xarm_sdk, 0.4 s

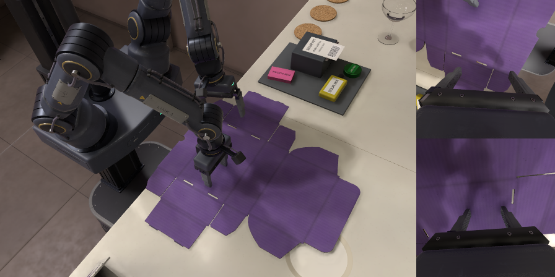R 476 -63 15, 0 0 -100, 0 -100 0, 70. L 395 109 62, 21 -1 -98, -96 -21 -21, 110. Base. Camera 862 -509 940, -40 46 -79, 82 56 -10
right.set_servo_cartesian([476.1, -62.8, 15.0, 179.8, -0.2, 0.1])
right.set_gripper_position(539)
left.set_servo_cartesian([394.5, 108.9, 61.8, -168.0, -3.0, -78.3])
left.set_gripper_position(850)
base.move(0.0, 0.0, 0.0)

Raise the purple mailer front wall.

right.set_servo_cartesian([475.7, -64.0, 11.5, 179.9, -0.2, 0.1])
right.set_gripper_position(541)
left.set_servo_cartesian([342.8, 70.6, 48.5, -164.2, -0.6, -89.4])
